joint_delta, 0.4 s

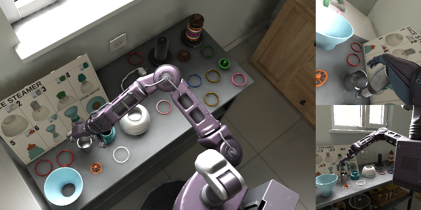R joints 110 22 -124 98 73 -35 56, 546 17 98, 0 0 -100, 82 57 0, 70, tips 13 -2 104, 20 81 106, 5 81 105, -9 33 55, -18 32 50. Torso joints 611. Base. Camera 167 222 1306, 16 -37 -91, -84 -53 7

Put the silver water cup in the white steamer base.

R469497498495454505527501t500500500i500500500m500500500r500500500l500500500 B500500500
